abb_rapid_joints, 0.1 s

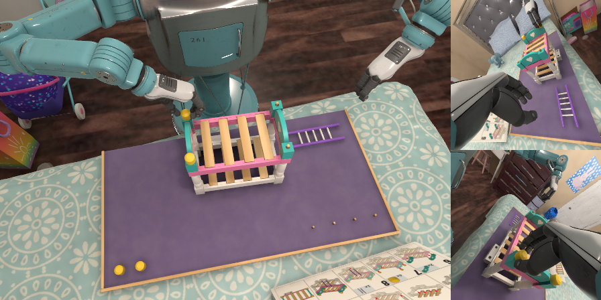R joints 126 53 -89 117 115 -59 -16, 478 -111 247, 4 3 -100, 17 98 4, 23, tips 17 28 124, 24 65 125, 7 67 125. L joints 116 77 -75 100 116 -81 -32, 513 346 264, 0 1 -100, -50 86 0, 26, tips 15 -26 124, 24 -67 126, 6 -67 125. Torso joints 122. Base. Camera 916 -65 876, -45 5 -89, 18 98 -3
T_ROB_R: MoveAbsJ [125.6,52.6,-89.3,117.4,114.5,-59.3,-16.5], vmax, fine, tool0;
T_ROB_R: g_MoveTo 23.4;
T_ROB_R: Set_thumb [16.5,27.7,124.2];
T_ROB_R: Set_index [24.2,65.4,125.4];
T_ROB_R: Set_middle [6.7,66.8,125.3];
T_ROB_L: MoveAbsJ [116.2,76.6,-74.8,100.5,116.2,-80.8,-32.2], vmax, fine, tool0;
T_ROB_L: g_MoveTo 25.9;
T_ROB_L: Set_thumb [14.9,-26.3,123.9];
T_ROB_L: Set_index [23.7,-67.4,125.6];
T_ROB_L: Set_middle [6.2,-67.1,125.2];
Set_torso [122.0];
Set_base [0.0,0.0,0.0];

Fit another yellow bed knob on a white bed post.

T_ROB_R: MoveAbsJ [129.1,52.2,-89.7,115.5,116.7,-60.8,-15.7], vmax, fine, tool0;
T_ROB_R: g_MoveTo 33.6;
T_ROB_R: Set_thumb [16.1,22.7,124.1];
T_ROB_R: Set_index [24.1,71.0,125.5];
T_ROB_R: Set_middle [6.7,71.3,125.3];
T_ROB_L: MoveAbsJ [116.4,76.5,-74.7,100.4,116.2,-80.9,-32.1], vmax, fine, tool0;
T_ROB_L: g_MoveTo 26.4;
T_ROB_L: Set_thumb [15.0,-26.2,124.4];
T_ROB_L: Set_middle [6.2,-67.6,125.2];
Set_torso [120.8];
